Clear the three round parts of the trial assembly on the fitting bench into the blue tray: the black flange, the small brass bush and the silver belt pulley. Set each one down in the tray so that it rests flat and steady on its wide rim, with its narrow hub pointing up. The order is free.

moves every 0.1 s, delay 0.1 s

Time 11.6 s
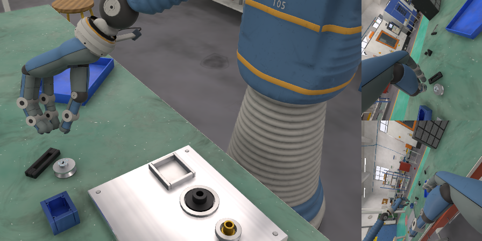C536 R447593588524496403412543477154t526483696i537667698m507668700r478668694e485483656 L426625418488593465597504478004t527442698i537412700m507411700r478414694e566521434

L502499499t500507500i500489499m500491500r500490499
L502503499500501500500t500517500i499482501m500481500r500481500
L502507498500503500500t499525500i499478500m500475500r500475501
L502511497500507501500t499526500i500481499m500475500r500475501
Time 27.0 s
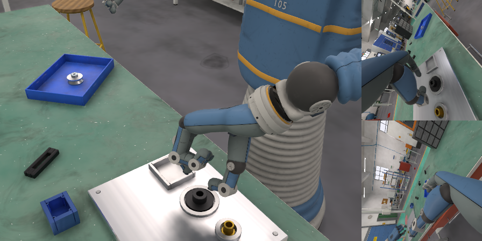C536 R448592588524497403412543477154t526483696i537667698m507668700r478668694e485484656 L510637382470591472577506437026t529461676i530389679m511430620r482436607e653542392

hold
hold
hold
hold
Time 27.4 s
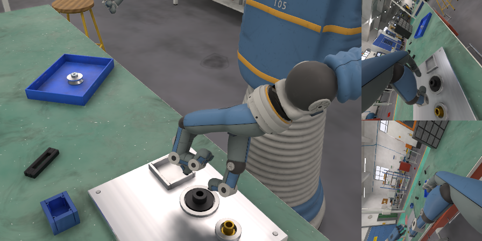C536 R447593588524497403412543477154t526483696i537667698m507668700r478668694e485484656 L510637382471591472578505437026t529461676i530389679m511430620r482436607e653542392

hold
L500499500
hold
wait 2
L501499501
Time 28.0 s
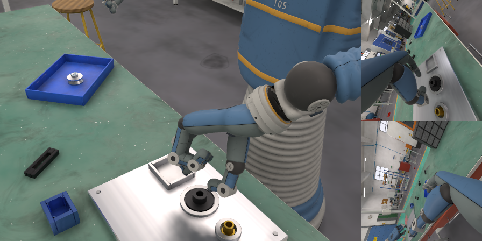C536 R447593588524497403412543477154t526483696i537667698m507668700r478668694e485484656 L509637382471591472578505437026t529461676i530389679m511430620r482436607e652542392

L502504502
L502512503
L503522504
L503528504
L503529503
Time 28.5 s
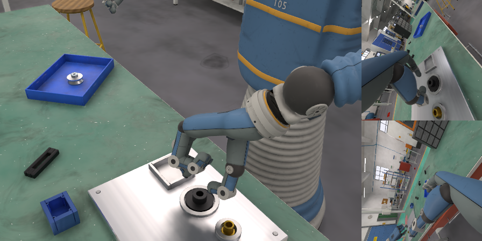C536 R447593588524497403412543477154t526483696i537667698m507668700r478668694e485484656 L509641383471592472578505437026t529461676i530389679m511430620r482436607e652543392

L502525502
L502519501
L501514501
hold
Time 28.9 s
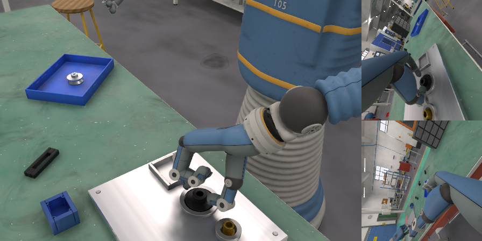C536 R447593588524497403412543477154t526483696i537667698m507668700r478668694e485484656 L510650384471592472578505437026t529461676i530389679m511430620r482436607e650546392

hold
hold
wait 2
Lt501497501i501505500
hold
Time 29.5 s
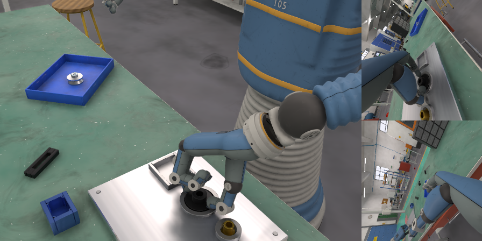C536 R447593588524497403412543477154t526483696i537667698m507668700r478668694e485484656 L510652384471591472578505437025t529461676i530389679m511430620r482436607e649547392

Lt500495500i500505500
Lt500494500i500505500
Li500505500
Li501505500
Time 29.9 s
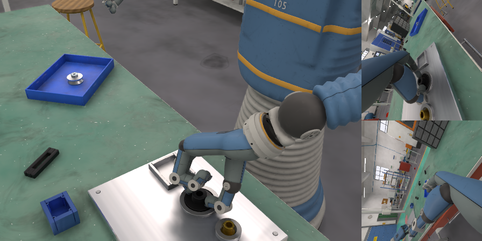C536 R447593588524497403412543477154t526483696i537667698m507668700r478668694e485484656 L510652384471591472578505437016t529455676i531396679m511430620r482436607e649547392

Lt500501500i500501500
Lt500500499i500502499m500500499r500500499
Lt501497499i501504498m500500495r500500495
Lt501495498i501506497m500501495
Lt501496499i501505498m500501495r500500495
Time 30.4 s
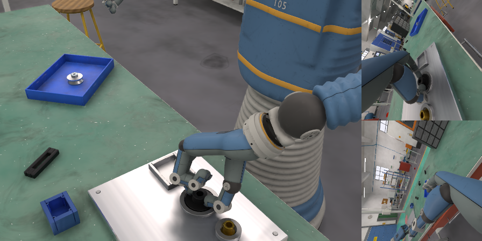C536 R447593588524497403412543477154t526483696i537667698m507668700r478668694e485484656 L510652384471591472578505437014t529454676i532399678m511430616r482435603e649547392

Li500504499m500500495r500500495
Lt500498500i500503500m500500495r500499495
Lm500500495r500499496
Lm500500495r500499496
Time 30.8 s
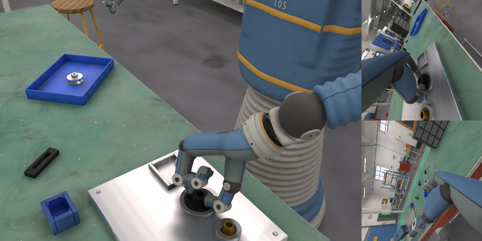C536 R447593588524497403412543477154t526483696i537667698m507668700r478668694e485484656 L510652384471591472578505437013t530454676i532399678m511431610r481435597e649547392

Lm500499496r500498497
L501496500
L501489500
L500478503
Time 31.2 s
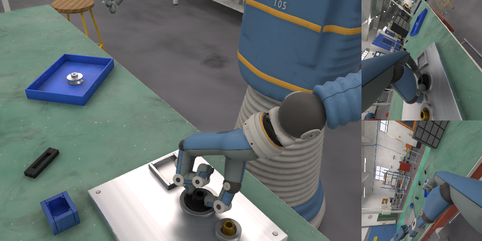C536 R447593588524497403412543477154t526483696i537667698m507668700r478668694e485484656 L510652384471591472578505437014t530454676i532399679m511430605r481433594e649547392

L497466506t500497499m500499500
L491460517i500503498m500499499r500499499e492484501
L483459529t500496499i500504499e483479502
L474463541500501499500m500500499e472475503
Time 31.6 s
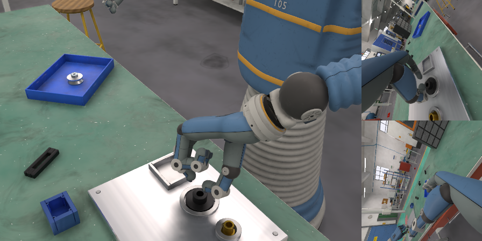C536 R448592588524496403412542477154t526483696i537667698m507668700r478668694e485484656 L508641387471591472578506437010t530451675i532403677m511429605r481432593e651543392

L468469550500502499500t500498501i500501502m500501515r500504514e463472505
L465477555500503500500t500497501i500503501e457472507
L464483557t500496501i500504501e452472510
L472489546500502501500t500495500i501505500e460480509
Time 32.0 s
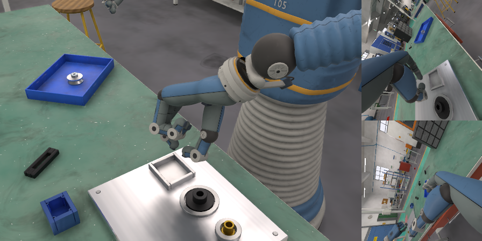C536 R447593588524496403412543477154t526483696i537667698m507668700r478668694e485484656 L496632404471592472576505436004t530448676i532406678m511430618r482436606e641533393

L485493527t500496500i501505500
Lt500496500i501505500
Lt500497500i500505500
L503499499t500496500i500504500
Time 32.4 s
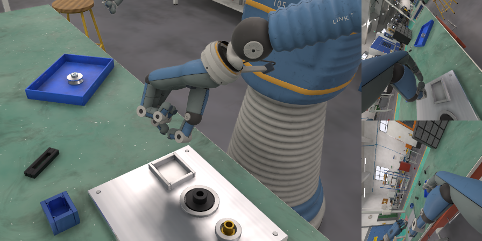C536 R447593588524496403412543477154t526483696i537667698m507668700r478668694e485484656 L490630413471591472576504435000t530442676i534412679m511430619r481436607e631525396

Lt500496500
Lt500496500
Lt499501500i499494500
L504499497t499511500i498486500
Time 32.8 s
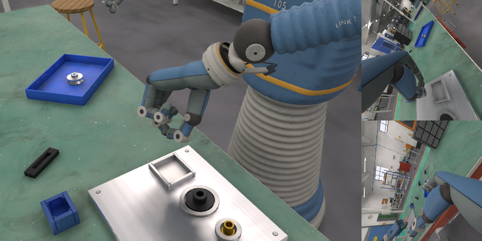C536 R447593588524497403412543477154t526483696i537667698m507668700r478668694e485484656 L491630413470591473575505435000t530438676i533414679m511430619r481436607e632527396

L507500492t500520502i498481500
L512501485t500518500i498485499
L516502479i498488499
L520503472500499500500t500505499i499493500
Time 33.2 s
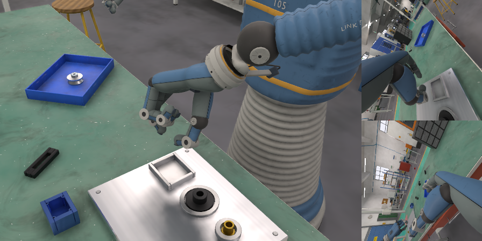C536 R447593588524496403412543477154t526483696i537667698m507668700r478668694e485484656 L493630410470591473575505435019t529457677i531395678m511430620r481436607e634528395

R502498500 L523505467t500503500
L525508463500498500500
L526511462
L526514463
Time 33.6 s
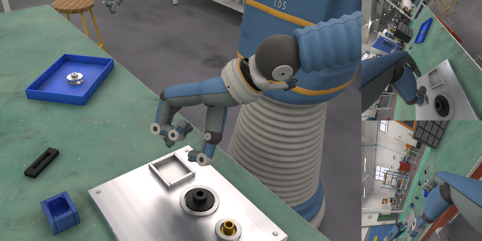C536 R447593588524497403412543477154t526483696i537667698m507668700r478668694e485484656 L500633398470591472576505435026t529462676i530389678m511430620r481436607e642533393

L525517465500499499500e515522497
L521521470e509523497
L516525477500498499500
L510526486
